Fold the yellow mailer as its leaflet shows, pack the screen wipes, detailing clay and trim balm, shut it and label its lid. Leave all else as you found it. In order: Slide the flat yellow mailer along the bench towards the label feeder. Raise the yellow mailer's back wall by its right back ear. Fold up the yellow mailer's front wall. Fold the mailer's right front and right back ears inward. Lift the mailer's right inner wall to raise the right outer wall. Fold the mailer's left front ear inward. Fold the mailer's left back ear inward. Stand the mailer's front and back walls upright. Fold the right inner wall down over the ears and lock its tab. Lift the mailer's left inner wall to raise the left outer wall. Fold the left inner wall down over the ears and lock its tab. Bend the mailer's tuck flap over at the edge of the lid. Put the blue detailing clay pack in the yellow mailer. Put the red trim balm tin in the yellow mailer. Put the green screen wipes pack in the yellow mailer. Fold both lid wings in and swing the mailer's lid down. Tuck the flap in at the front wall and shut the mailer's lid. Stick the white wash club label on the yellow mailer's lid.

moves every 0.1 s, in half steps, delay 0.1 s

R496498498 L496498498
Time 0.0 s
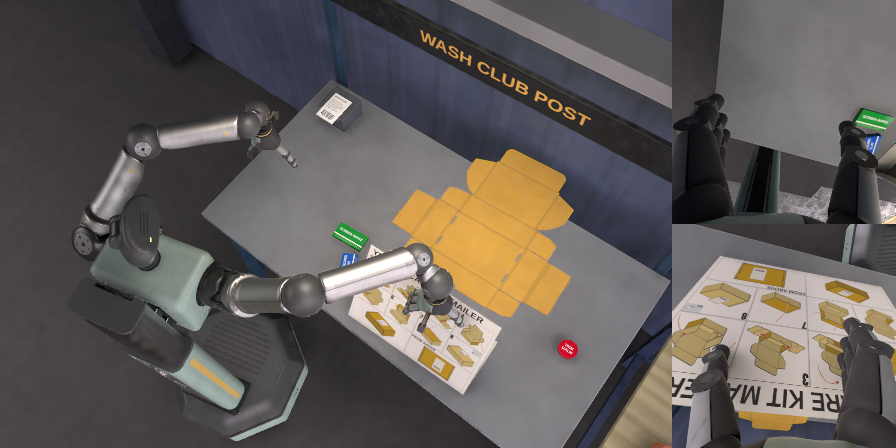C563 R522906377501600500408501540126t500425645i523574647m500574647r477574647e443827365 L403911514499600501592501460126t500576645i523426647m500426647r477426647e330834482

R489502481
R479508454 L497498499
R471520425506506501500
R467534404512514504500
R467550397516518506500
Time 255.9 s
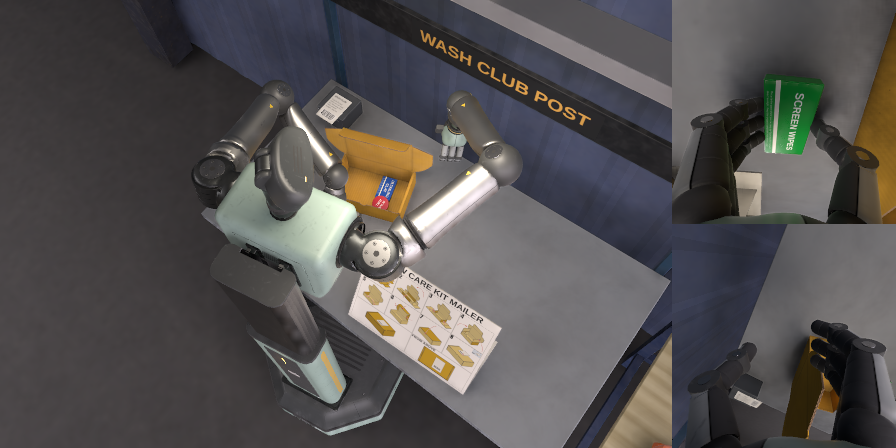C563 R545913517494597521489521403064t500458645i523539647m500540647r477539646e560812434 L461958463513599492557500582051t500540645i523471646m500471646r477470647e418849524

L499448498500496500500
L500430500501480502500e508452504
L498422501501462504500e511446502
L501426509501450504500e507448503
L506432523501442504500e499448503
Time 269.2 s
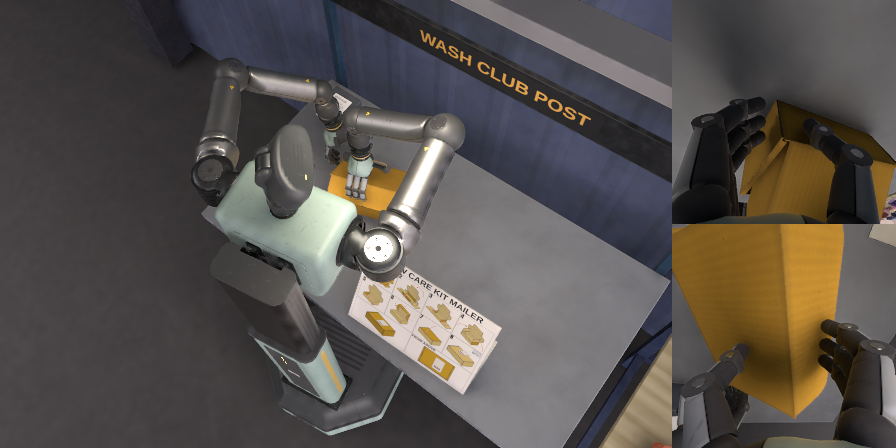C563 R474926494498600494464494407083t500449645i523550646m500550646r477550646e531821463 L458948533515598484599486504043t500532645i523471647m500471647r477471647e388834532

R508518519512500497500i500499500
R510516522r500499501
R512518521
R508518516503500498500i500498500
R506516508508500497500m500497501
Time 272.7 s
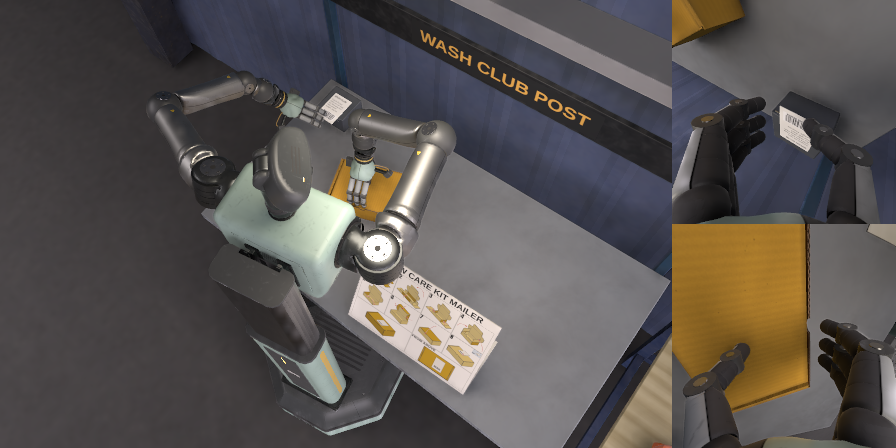C563 R474937493491597476465474410081t500450645i523549647m500549647r477549647e527830466 L434932567567574503435557549043t500531645i523471647m500471647r477470647e337845516

Rt500495500 L488500525462452482500
L491508526460456484500
L495518525460458484500
Rt500495500 L505530521467466486500e518524505
L515544512483482492500
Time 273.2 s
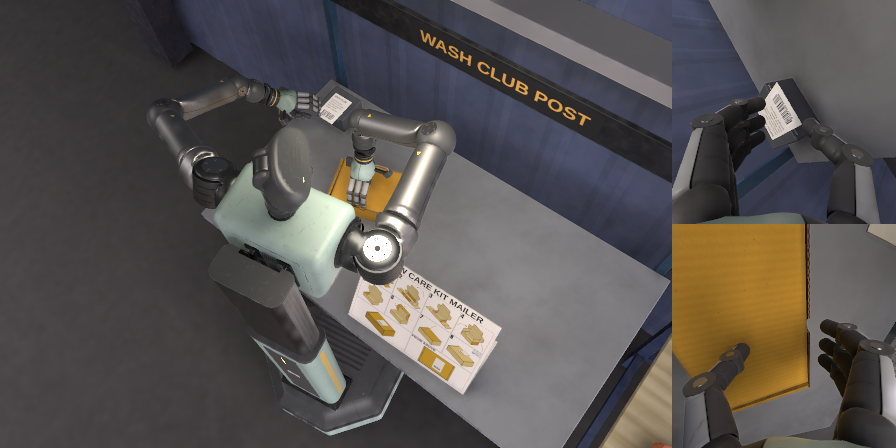C563 R474937493491597476465474410081t500450645i523549647m500549647r477549647e527830466 L432936574576565506435576497043t500531645i523471647m500471647r477470647e337850515

Rt500494500 L518542505
L512522499
L503502498503500501500
hold
L499498498
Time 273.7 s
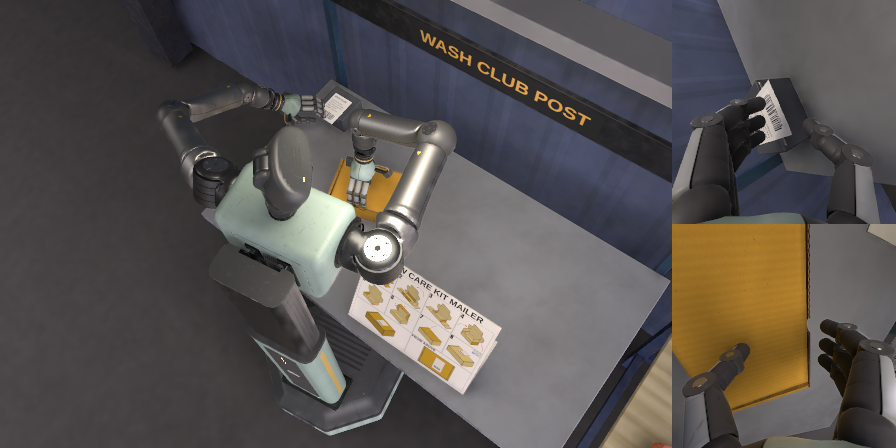C563 R474937493491597476465474410081t500450645i523549647m500549647r477549647e527830466 L435941575577564507436577494043t500531645i523471647m500471647r477470647e340854516

Rt500494500
hold
L504500499
hold
hold
hold
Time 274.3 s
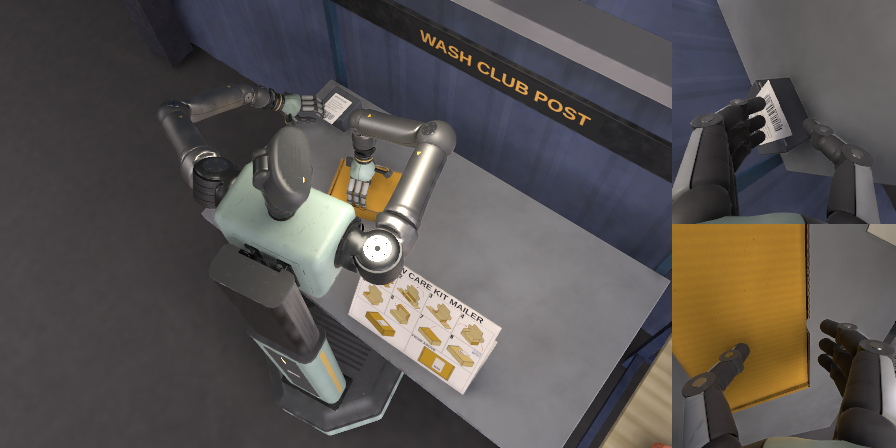C563 R474937493490596475465474410082t500450645i523549647m500549647r477549647e527830466 L435941575577564507436577495043t500531645i523471647m500471647r477470647e341854516

R510480491499498506500t500501500i500497500m500497500r500498500 L517500500t500497500i500503500m500503500r500504500
R527452487504500509500t500506500i500493500m500494500r500494500 L531504503t500495500i500505500m500505500r500506500
R565442485509500513500t500511500i500490500m500490500r500491500e584460446 L534502501
R600454481515500514500t500512500i500488500m500489500r500489500e602462422 L529498497t500495500i500505500m500505500r500506500
R620462477517500515500t500509500i500488500m500488500r500488500e610470402 L519496497t500495500i500505500m500505500r500506500
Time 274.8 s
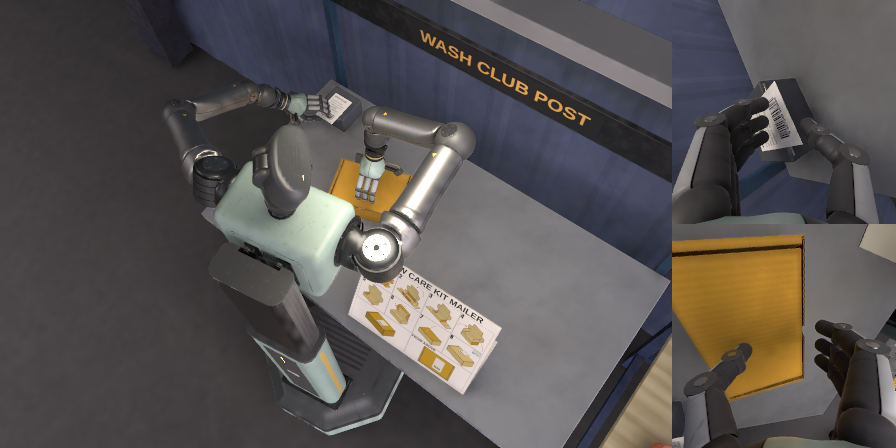C563 R487927491483597483467478408067t500456645i523540647m500541647r477542647e545823454 L441942577576564507436577494034t500527645i523475647m500475647r477476647e345855518

R620470477517500515500t500507500i500488500m500488500r500488500e595478395 L512498497i500505500m500505500r500506500
R613474482516502513500t500507500i500495500m500495500r500490500 L504500499t500495500i500505500m500505500r500506499
R601476485515502512500t500509500i500495500m500495500r500495500 Lt500496500i500505500m500505500r500506499
R581480488510500508500t500505500m500496500r500496500 L497496499t500496500i500505500m500505500r500506500
R558488490t500505500 L498498497t500496500i500505500m500505500
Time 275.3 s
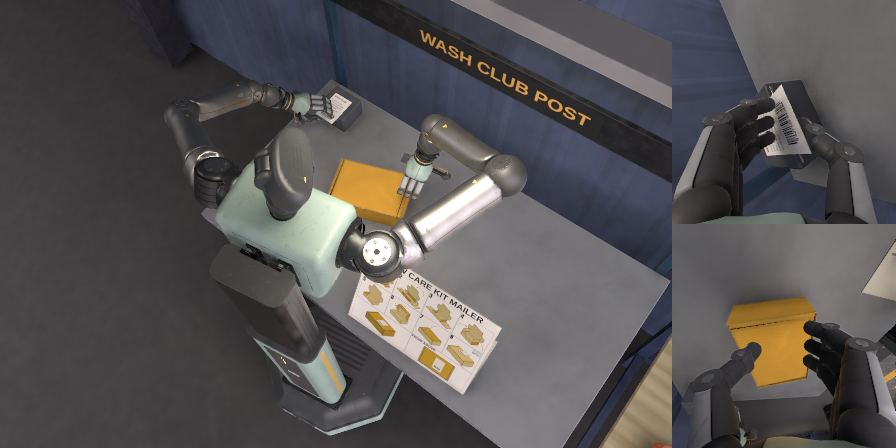C563 R515920487472596497468488406046t500466645i523530647m500530647r477530647e565819427 L443942576576564507436577494021t500521645i523482647m500482647r477485646e345856518

R533494495t500502500m500499500 L496498498t500496500i500505500m500505500r500504500
R509498499500500500500t500506499i500497499m500498499r500497499 L496496498t500496500i500505500m500505500r500505500
Rt500503500i500499500m500499500r500500499 L496496498t500496500i500505500m500505500r500505500
Rt500504499i500498499m500498499r500499499 L496496498t500496500i500505500m500505500r500505500
Rt500501500i500501500m500501500r500501500 L498496497t500496500i500505500m500505500r500505500
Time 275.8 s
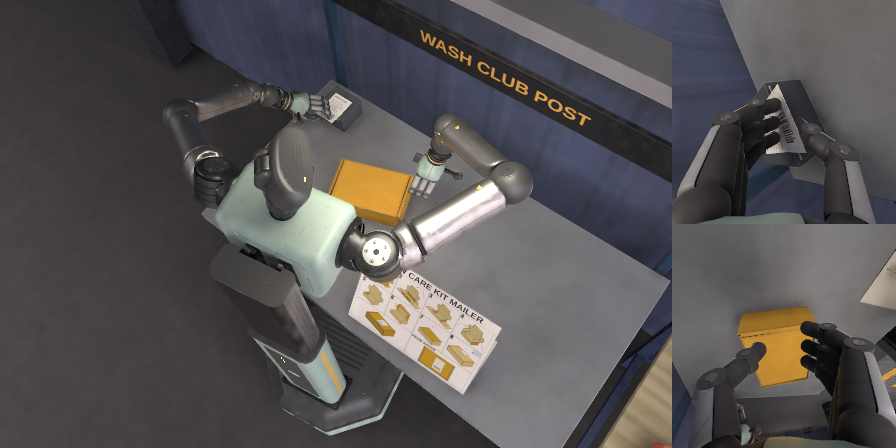C563 R520919486471596497468488406039t500470645i523527646m500527646r477527646e566819425 L442942577576564507436577494009t500516645i523489647m500489647r477491647e345856518

Rm500501500 L498496497t500496500i500505500m500505500r500505500
Rt500499500 Lt500501500i500501500m500505500
Lt500498499i500502499m500501499r500501499
Lt500494497i500504498m500502498r500503498
Lt500489495i500506497m500503498r500504497
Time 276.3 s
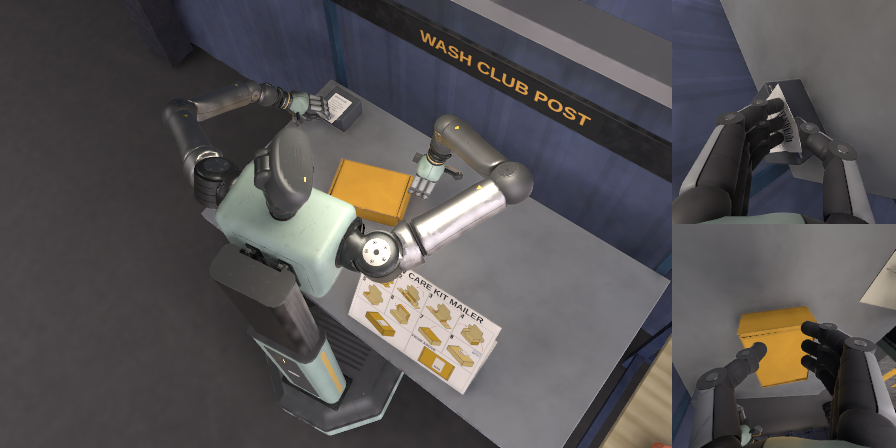C563 R520919486471596497468488406040t500470645i523528646m500528646r477527646e566819425 L442941576577564507436577495004t500515645i523491647m500493646r477494647e344856518

hold
Li500507497r500504498
R499500496 Lt500491497
R502500496 Lr500503499
R502500496 Lt500492497i500508497
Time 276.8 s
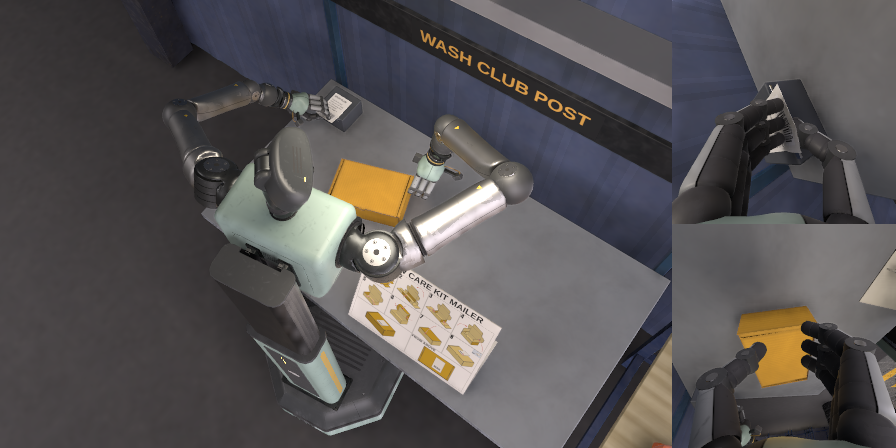C563 R520919486471596497468488406040t500470645i523528646m500528646r477527646e566819425 L442941577577564507437577494001t500512644i523490647m500494646r477495646e344856518

hold
hold
L498490494
L496478493
L494464492
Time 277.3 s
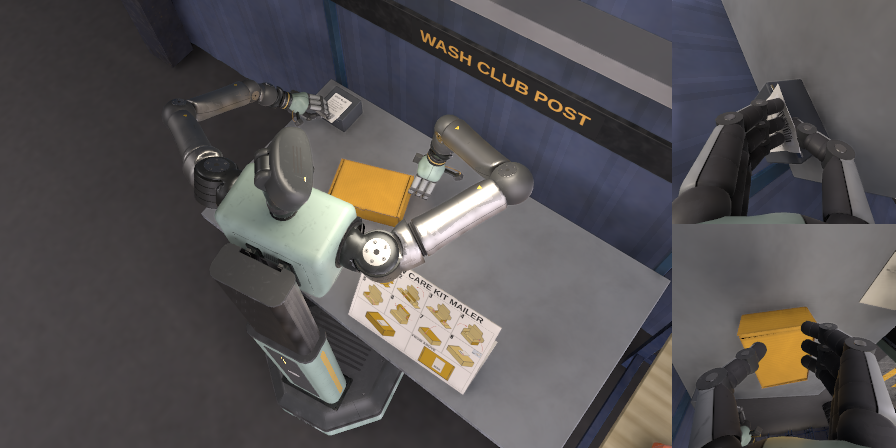C563 R520920486471596497468488406040t500470645i523528646m500528646r477527646e566819425 L441940576577564507436577494000t500510643i523494646m500494646r477496646e343855518

L496450493i500504498m500504498
L501434494500500500500t500497499i500501500r500502499e487468499
L502420496497498499500m500505498e483464497
L503406498494486494500t500496499m500506498r500502500e472464490
L505402489489474488500i500501500r500502500
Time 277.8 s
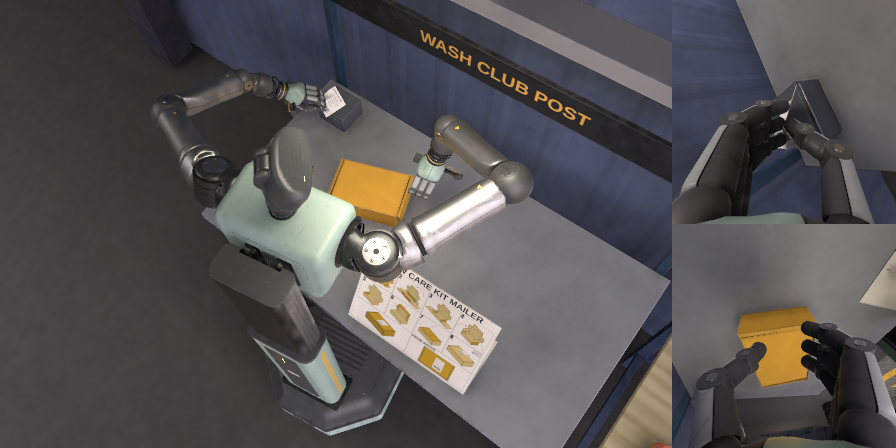C563 R520920486471596497468487406040t500470645i523528646m500528646r477527646e566819425 L441921575577563509438578490000t500509643i523496645m500494646r477498645e336846515

L516426453487468480500
L530464412483464475500t500495498i500502499m500507497r500502499
L539488394481464472500i500503499r500503499
L543498389480464470500
L541500393480468470500
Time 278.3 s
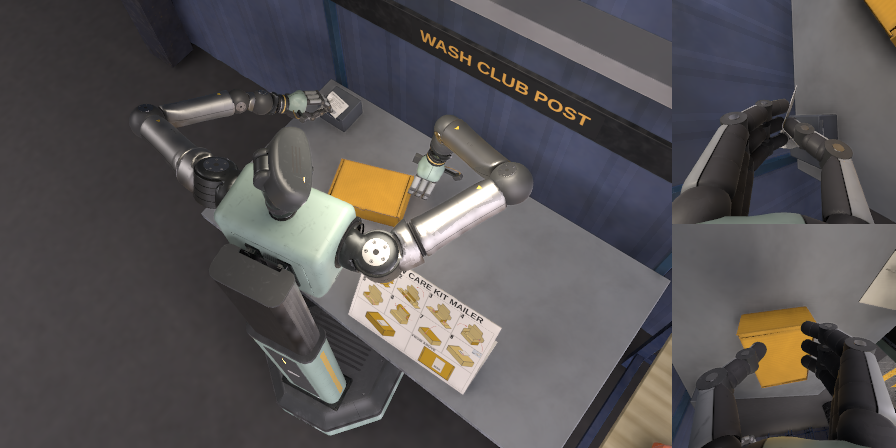C563 R520919486471596497468488406040t500470645i523528646m500528646r477527646e566819425 L449911554584548527465584459000t500508643i523497645m500494646r477500645e325846506

L540502391479470469500i500501500
L540502391480474467500
L540502388484480472500
L538500392492488484500i500502499e528558503
L540500391e537560504
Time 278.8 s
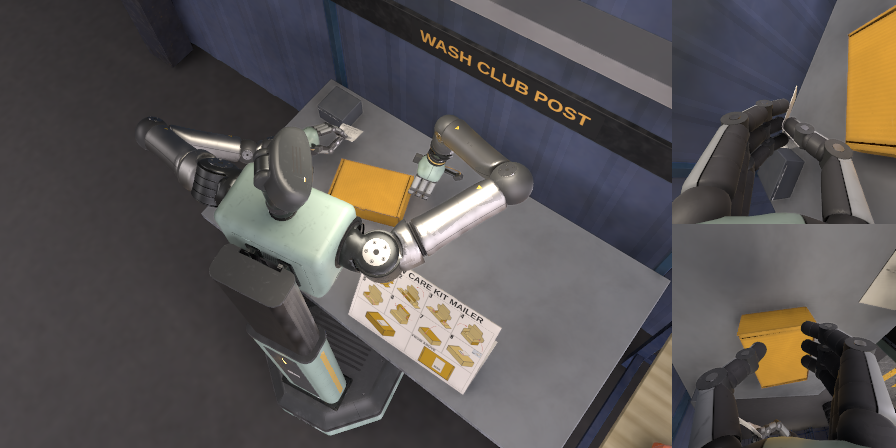C563 R520919486471596497468488406040t500470645i523528646m500528646r477527646e566819425 L460911525586532539496581441000t500508643i523497645m500495646r477500645e327859504

L541500393e542568501
L542502394e549580494
L549512402
L553522418
L550532442
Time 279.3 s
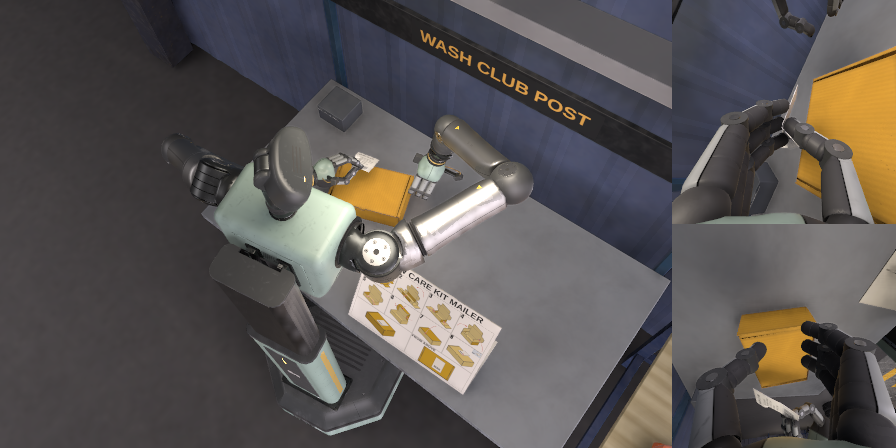C563 R520919486471596497468488406040t500470645i523528646m500528646r477527646e566818425 L473914498586532539497581441000t500508643i523497645m500495646r477500645e342881501

L543532466
L526520485i500501500m500508497r500503498
L507506496
hold
hold
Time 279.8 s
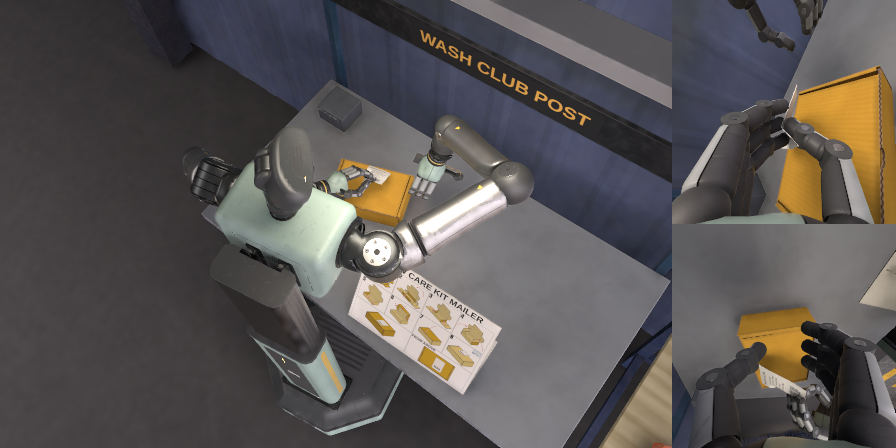C563 R520920486471596497468488406040t500470645i523528646m500528646r477527646e566818425 L479919494586532539497581441000t500509643i523496646m500495646r477501644e348889498

hold
hold
hold
L498498497
hold
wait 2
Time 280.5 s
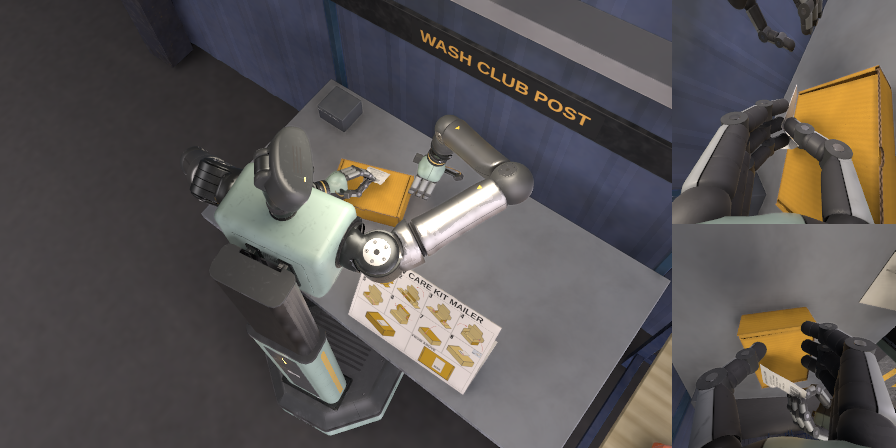C563 R520919486471596497468488406040t500470645i523528646m500528646r477527646e566818425 L479918494586532539497581441000t500509643i523496646m500495646r477501644e348889498

L500506500495494496500
L500512500490488492500
L502512499489486491500
R495500503501500497500 L502514499490488492500
R477510527496500491500 L500518500495492496500e512510497
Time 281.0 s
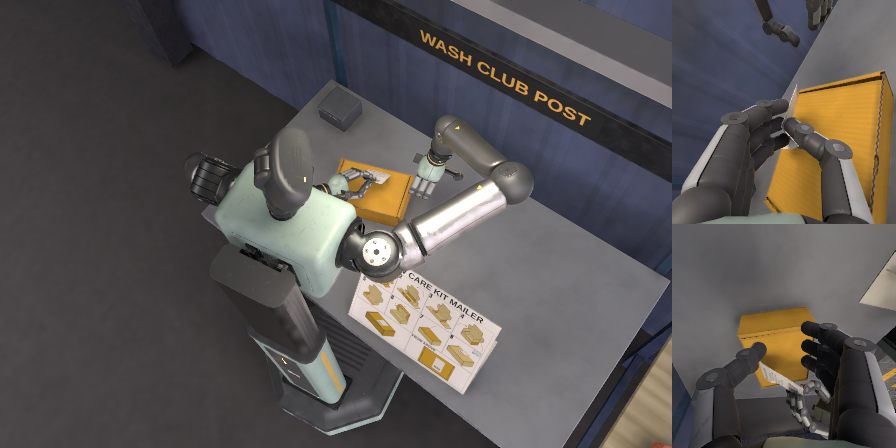C563 R520920486472596497468488406040t500470645i523528646m500528646r477527646e566818426 L479922495585530544507576435000t500509643i523496646m500495646r477501644e350893494

R459518554493498483500 L497518499e508504502
R450522570491498480500 L497516502
R449524571490498478500 L497516499
R448524566493498478500 L496516491
R449522564494498480500 L495520482
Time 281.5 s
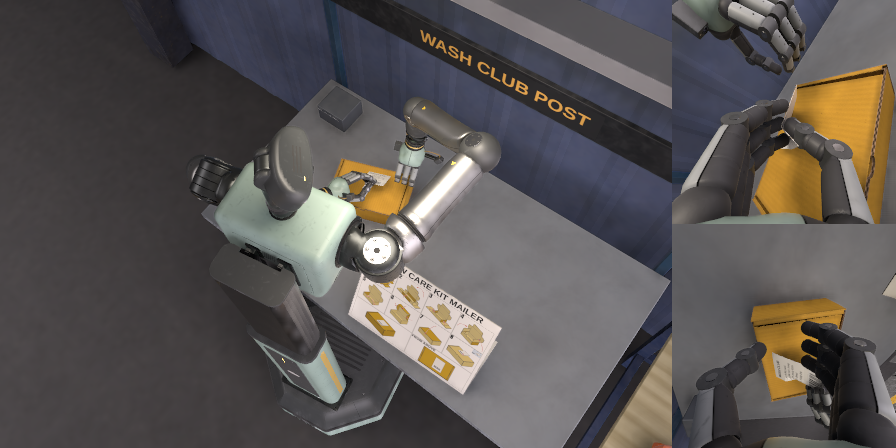C563 R508926504490599489467486407040t500470645i523528646m500528646r477527646e545820453 L479927495584530545508575435000t500509643i523496646m500495646r477501644e352895493

R441524559495498486500 L494522480
R432530553 L493524483t500496499m500508496
R438534537 L494526485
R456534517 L497526485
R479522505 L500516490
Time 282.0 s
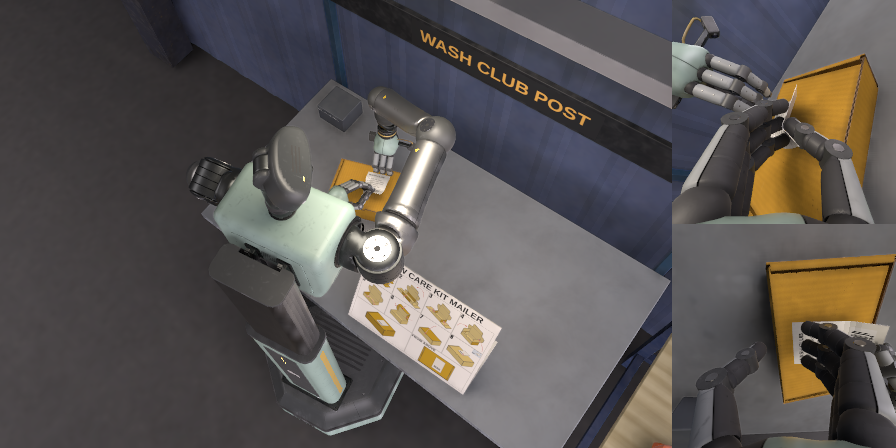C563 R492935516496599486467485407040t500470645i523528646m500528646r477527646e525828467 L477934491584530545508575435000t500509644i523496646m500495646r477501644e352898490

R496506501 L501504494
hold
hold
R499516498495502503500 Lm500507497r500501500
R496532501487502506500 Lt500499500i500501500m500502499
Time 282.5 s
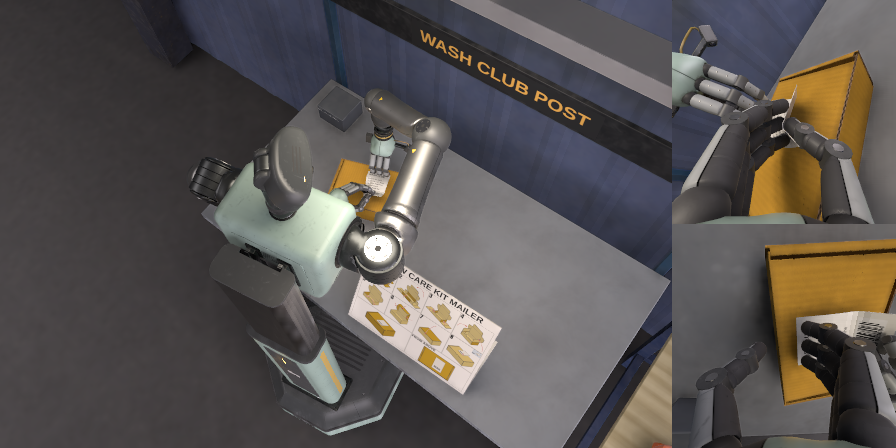C563 R491937516495599485467484407040t500470645i523528646m500528646r477527646e523830468 L478934490584530545508575435000t500509644i523496646m500495646r477502644e352898489

R498532501486500505500 Lt500501500i500499500m500499500r500499500
R500520500491500504500
R501512497 Lt500501500i500499500m500499500r500498500
R500508493 Li500498500m500498500
R498508489i500499501m500499501 Lt500503500i500496500m500496500r500497500
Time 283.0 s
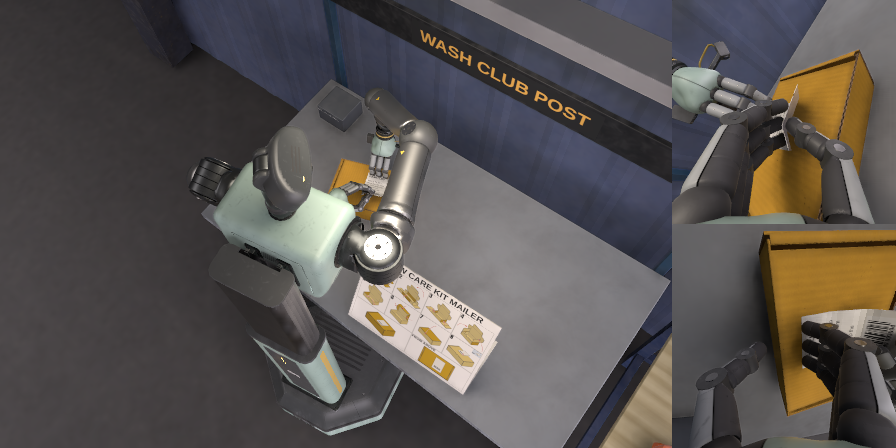C563 R491942517491597477467475409040t500470645i523528646m500528646r477528646e516835470 L477934490584530545508576435000t500511644i523495646m500494646r477499644e352898489

R498508487i500500501r500500501 L502496499t500508500i500491500m500491500r500489501
R497508485 L501492504t500514500i500487500m500488500r500483501
L500490507t500517500i500487501m500488500r500481502
R499508491i500502501 L501492504t500516500r500488502
Ri500502501m500502501 Lt500513500
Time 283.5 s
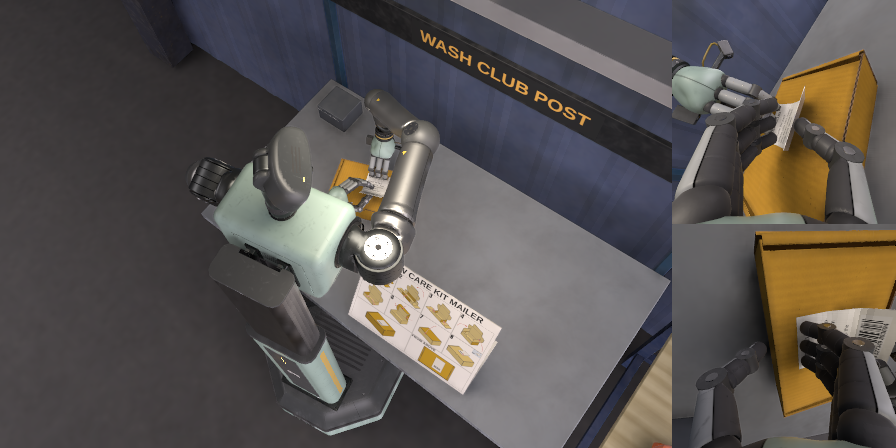C563 R490942515491597477467475409038t500470645i523526646m500526646r477528647e517835470 L477933492584530545508576435027t500525644i523481646m500481646r477481646e351897490

Ri500503502m500503502
L502498496
Rm500504502 Lt500503501
R500510493502500499500i500503501 Lt500500501
Ri500503501m500503501 Lt500498501
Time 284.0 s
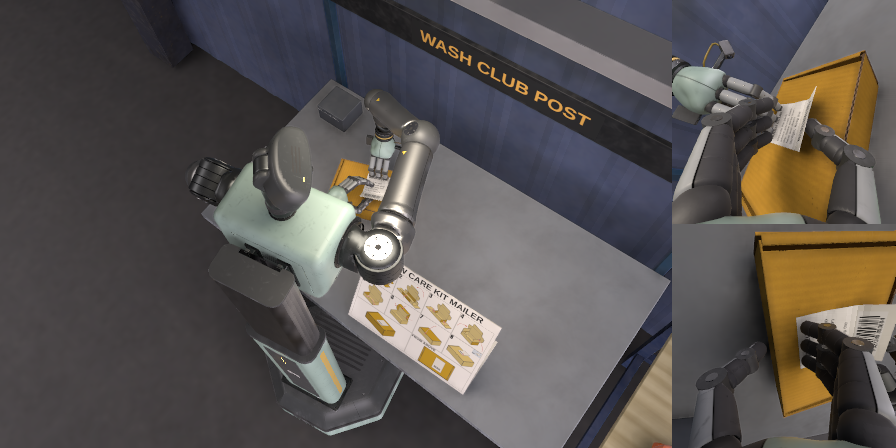C563 R490941515492597477467475409040t500470645i523527647m500527647r477528647e517835470 L477933492584530545508576435036t500533644i523479647m500479646r477480647e351897490

Lt500496501
Ri500503501 Lt500495501
Rm500503501 Lt500495500
Lt500495500
Rr500499499 Lt500496500
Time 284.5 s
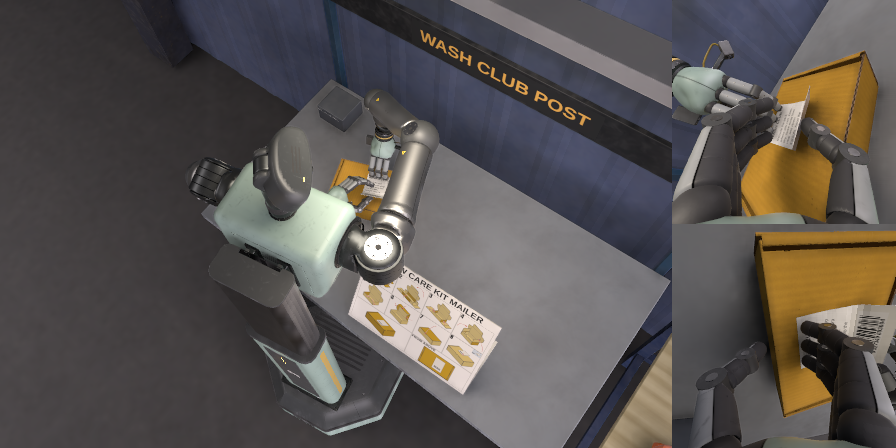C563 R490941515492597477467475409040t500470645i523528647m500528647r477528647e517835470 L477933492584530545508575435031t500528645i523479647m500479646r477480647e351897490

Lt500496500
L501498497501502502500
Ri500504500m500503500 L504496495507516514500
L508496494517532532500t500498499
L510498493522540540500e501440569
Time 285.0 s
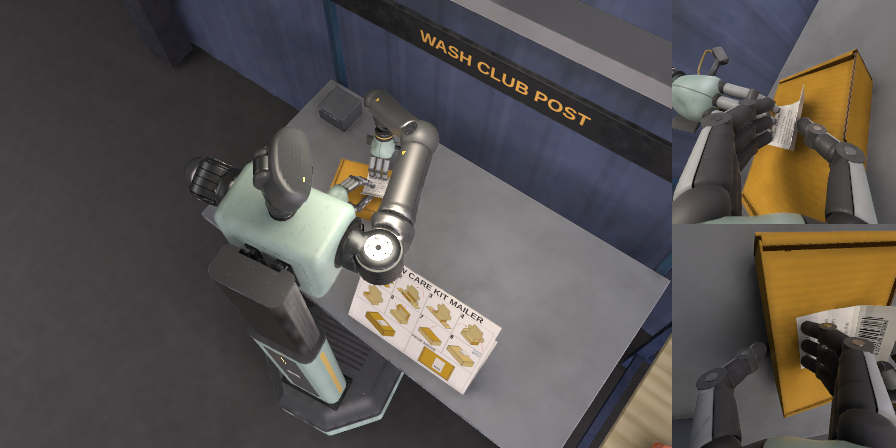C563 R490942515492597477467475409040t500470645i523529646m500528646r477527646e517835470 L478933491585537537492579440027t500524645i523479647m500479646r477480647e350892496

Rm500504501r500501501 L511500488523544545500
L512500485523544545500t500501500
Ri500500501 L510500483524542542500
Ri500499500 L507500488515528529500t500502500
Ri500498500r500500501 L502500496506512513500
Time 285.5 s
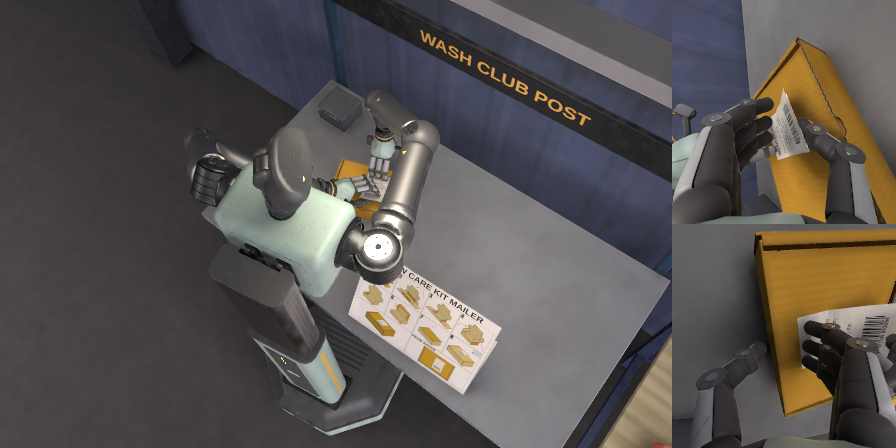C563 R490942515491597477467475409042t500470645i523531647m500529646r477529646e517835470 L480934487577562518445577468027t500524645i523479647m500479646r477480647e355879511

Ri500497500m500502501 Lt500500501
Rm500501501 Lt500499500
Ri500496500
Rm500500501r500500502
Ri500496500m500500501 Lt500499500
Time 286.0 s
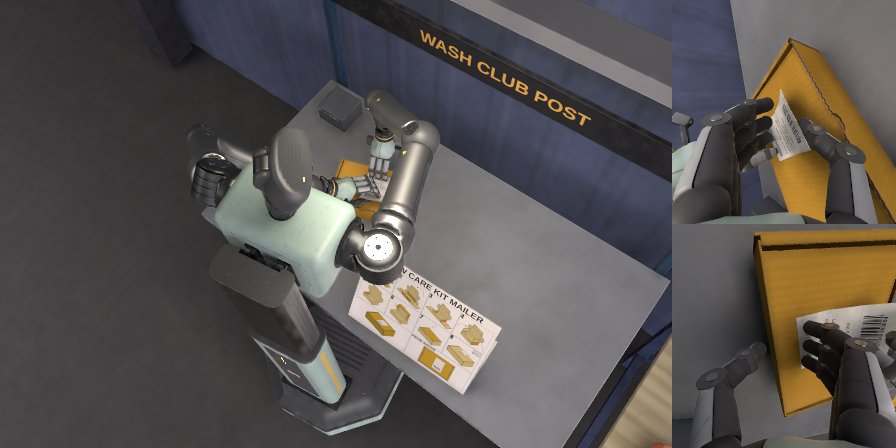C563 R490942515491597477467475409042t500470645i523530647m500530647r477528646e517835470 L480934488576563517444577469027t500524645i523479647m500479646r477480647e355878512

Rm500499501 L503500498
Ri500496500
hold
Rm500499500r500501501
Ri500496499
Rm500498500 L502500492503506508500
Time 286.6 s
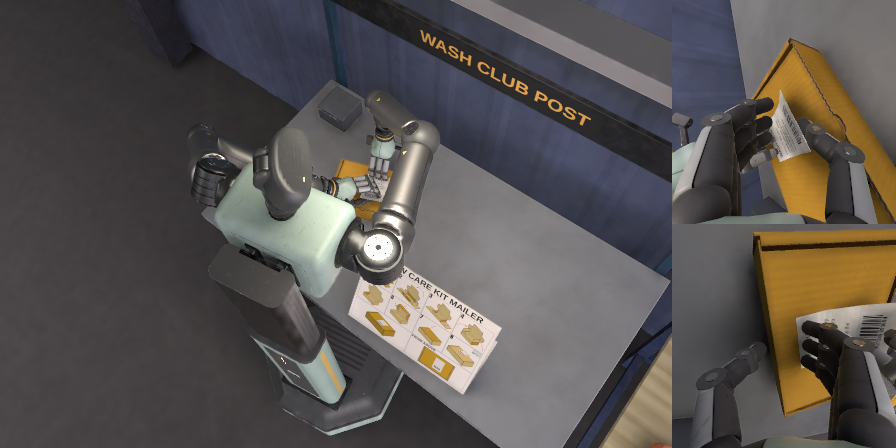C563 R490941515491597477467475409042t500470645i523529647m500529647r477527647e517835470 L480934488576563517444577469026t500523645i523479647m500479646r477480647e355878512

Rr500502501 L502502482511524524500e547466541
L497502478518532531500e566450555
Rm500498499 L483500485512520521500e531468528
L477498487e497490502
Rm500497499r500502501 L483498490
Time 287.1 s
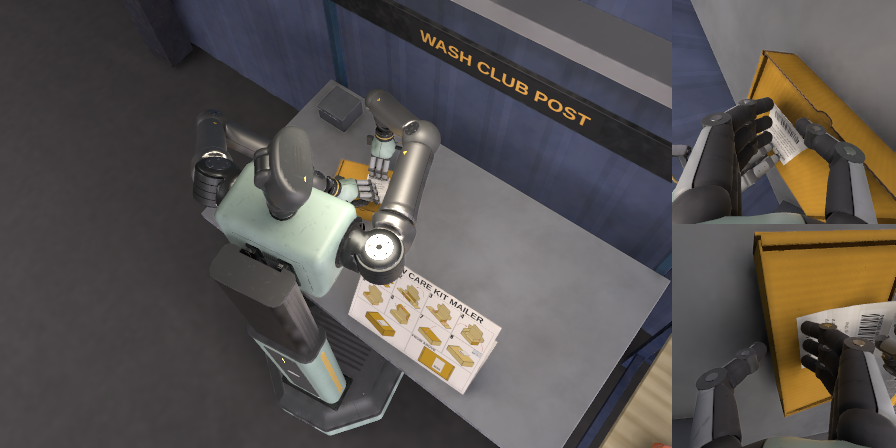C563 R490942515491597476467475409041t500470645i523528646m500529647r477528647e517835470 L477935483567573512428568486026t500523645i523479647m500479646r477480647e362871518

L495498496501500502500
hold
Ri500498500
R499508491508500494500 L495496503501504502500t500503500i500497500m500497500r500496500
R497504481527498489500 L477482520500512507500t500506500i500493500m500494500r500493500
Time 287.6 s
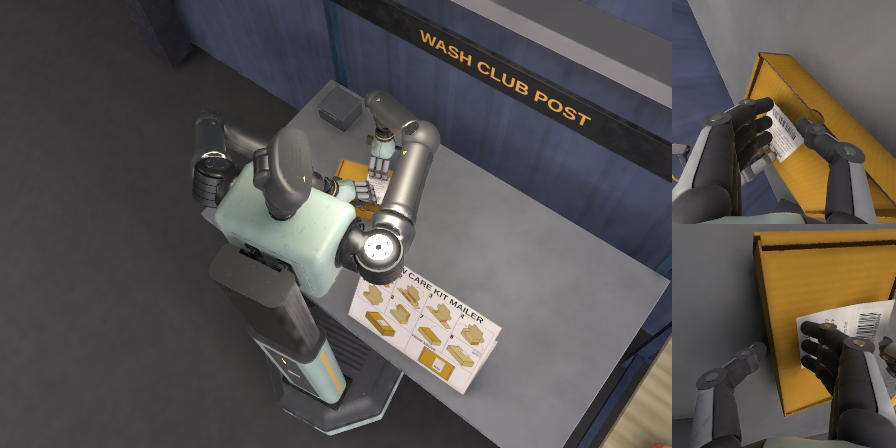C563 R490941515492597478467477409040t500470645i523527646m500528646r477527646e518834469 L476934483566574511427567488027t500523645i523479647m500479646r477479647e362871519

R494500473542498484500r500503501e587492461 L461470536499518513500t500510500i500490500m500490500r500490500
R493498468550498481500i500500501e577492460 L444466550500520517500t500512500i500488500m500489500r500489500
R491498465548498482500i500503501m500502501r500507502 L432464560501524519500t500513500i500488500m500488500r500488500
R486500458535500488500i500505502m500504502r500509503 L429466563498524518500t500513500i500488500m500488500r500488500
R483502454523500494500i500506502m500505502 L435470558498522518500t500511500i500490500m500490500r500490500
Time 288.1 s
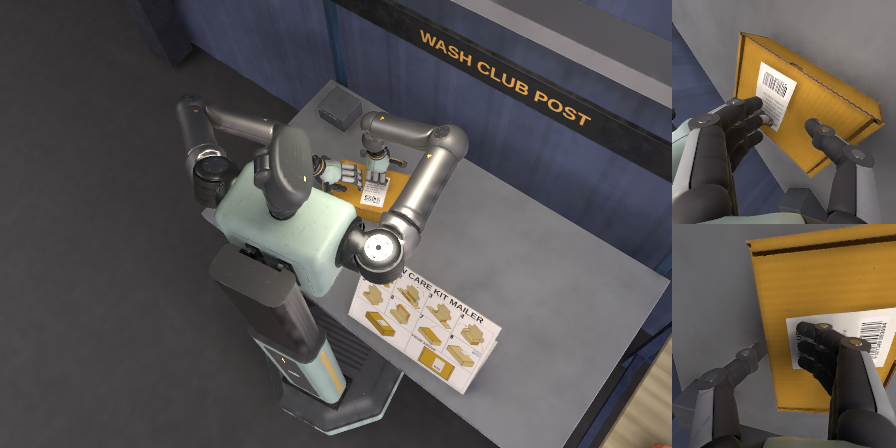C563 R488939509506599516467517407036t500470645i523523646m500524646r477524646e535830461 L460926497556583499417556503056t500537645i523464647m500464646r477464647e350851522

R484504451512500497500i500507502m500506502r500510503 L449478546500522517500m500493500r500493500
R484506448m500506501r500510502 L465486531500520514500
R486506444i500508501m500507501r500510502 L484492516
R486508444r500511502 L497496502
R485506445i500507501m500506501 L501498497501500502500
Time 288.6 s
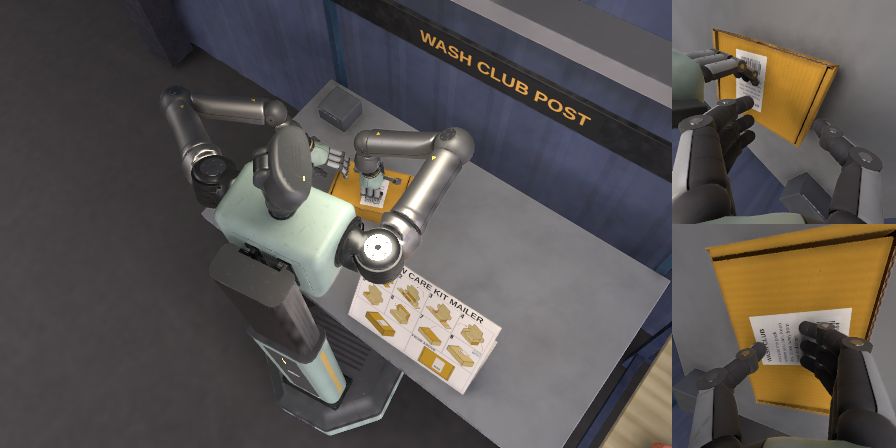C563 R484939498507597522467523408040t500470645i523527646m500527646r477527647e538831459 L452923505547588492413548514069t500544645i523458647m500457646r477457647e346845521

R486506451i500507501
R490504468r500509501
Rm500504501r500509501
R499504491i500504501
Rm500503501r500507501
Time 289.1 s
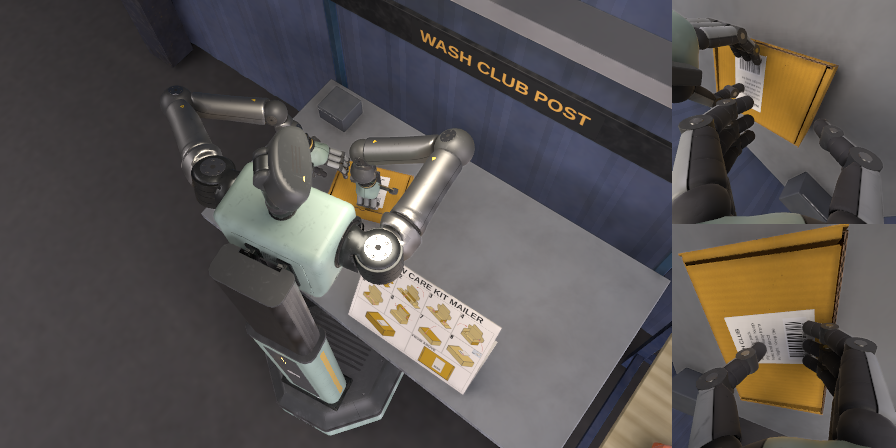C563 R481939491507597521468522408042t500470645i523530647m500529647r477530647e538832460 L452923504547588492413547514069t500544645i523458647m500457646r477457647e346845522

Ri500503501m500502501
Rr500506501
R501500494t500497500i500506501m500505501r500509501
R501490494t500494500i500510500m500510500r500513500
R506472494t500490500i500514500m500514500r500516500
R521444488t500488500m500511499r500511499e519454485
R538430484t500489500i500506499r500504499
R546444486t500493500m500502499r500499499
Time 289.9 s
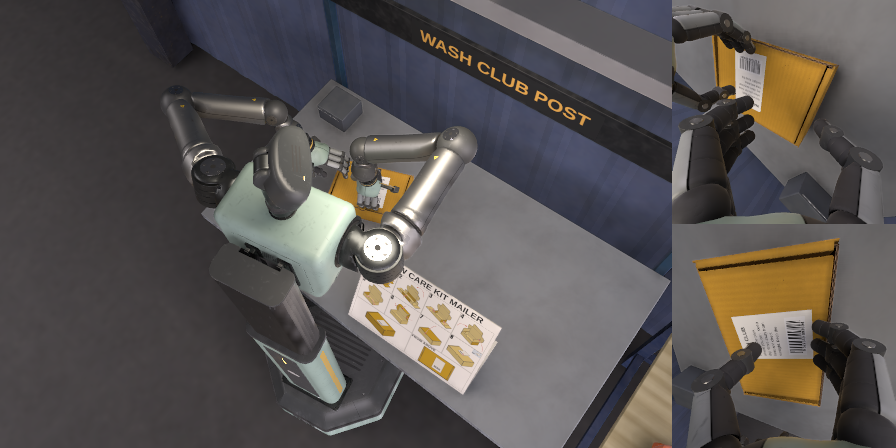C563 R485930490507597521468523408064t500461645i523543647m500542647r477546647e542823456 L452923505547588492413547514069t500544645i523458647m500457646r477457647e346845522

R551462490r500497500
R553470493i500499500
R553472493
R552480494
R552486494
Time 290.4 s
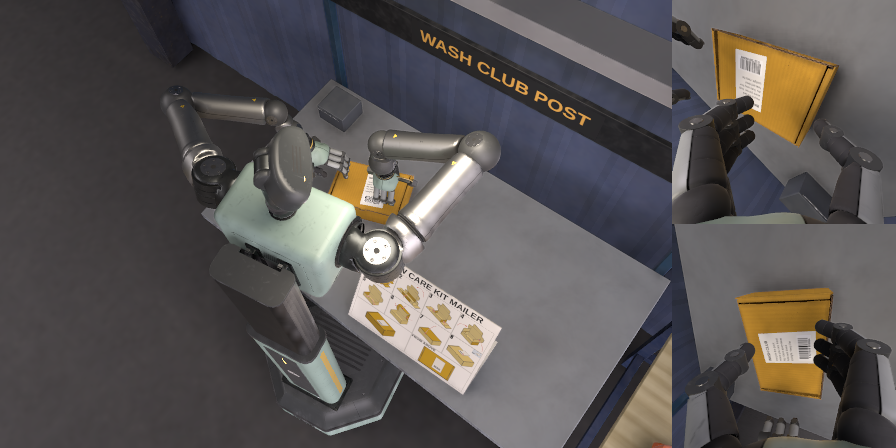C563 R499921488507597522468523408069t500456645i523543646m500543646r477543647e554817444 L452923504547588492413547514069t500544645i523458647m500457646r477457647e346845522

R553488496
R554488497
R557490498
R555492499e522492461
R532496498 Le502494503
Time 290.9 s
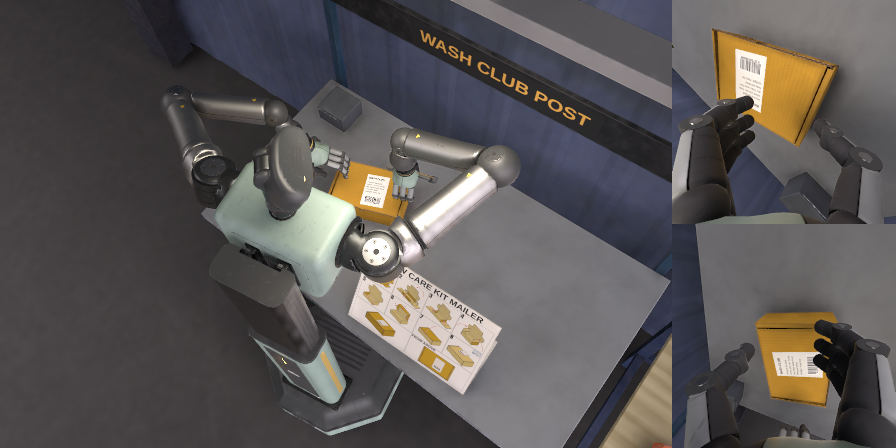C563 R514918488507597521468523408069t500456645i523543646m500543646r477543647e562815432 L452923504547588492413547514069t500544645i523458647m500457646r477457647e346845522

R509498499
hold
hold
hold
hold
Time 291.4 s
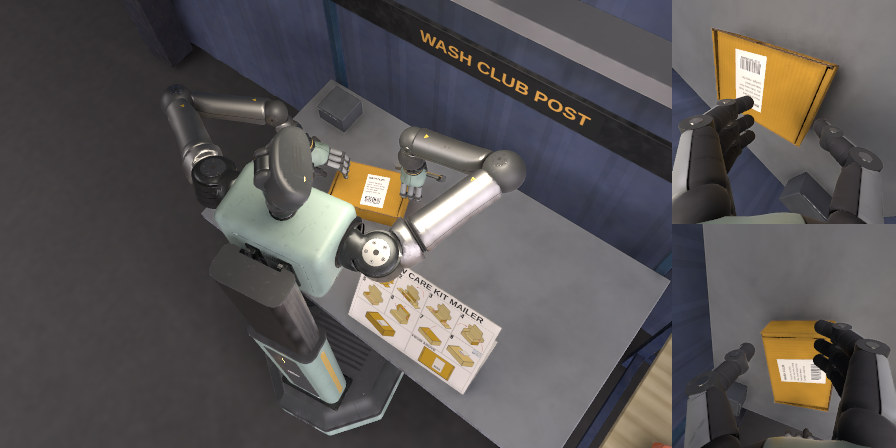C563 R516918488507597521468523408069t500456645i523543646m500543646r477543647e562815431 L452923504547588492413547514069t500544645i523458647m500457646r477457647e347844522

hold
hold
hold
hold
hold
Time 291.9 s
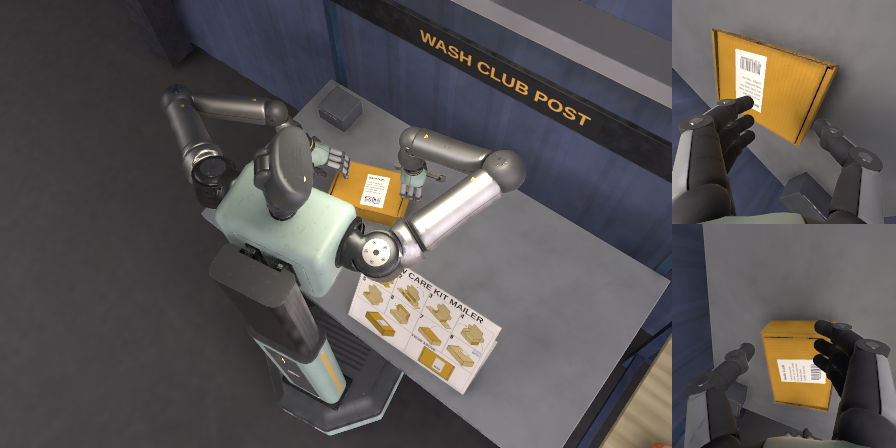C563 R516918488507597521468523408069t500456645i523543646m500543646r477543647e562815431 L452923504547588492413547514069t500544645i523458647m500457646r477457647e347844522

hold
hold
hold
hold
hold
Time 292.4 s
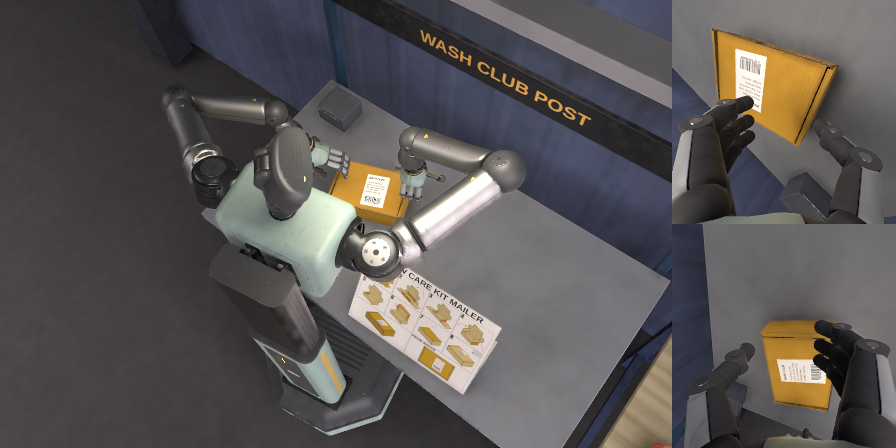C563 R516918488507597521468523408069t500456645i523543646m500543646r477543647e562815431 L452923504547588492413547514069t500544645i523458647m500457646r477457647e347844522

done
